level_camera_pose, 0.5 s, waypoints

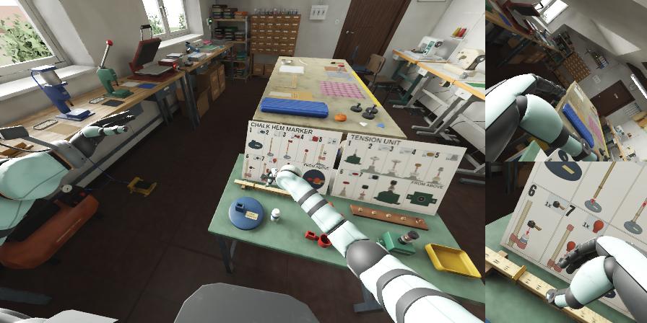R 111 590 476, -36 93 10, 28 0 96, 35, tips 13 17 104, 18 63 105, 3 65 105. L -286 204 353, 90 -13 42, 41 -13 -90, 81, tips 13 10 103, 18 -89 104, 3 -89 105. Base. Camera 666, 0 70 72, 100 1 0
R528647369464593510528500596035t500500500i500500500m500500500 L429551338590487542541487410081t500500500i500500500m500500500 B500500500

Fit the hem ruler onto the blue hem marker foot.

R526657370464593510528500596025t500504500i500496500m500497500 B501501500
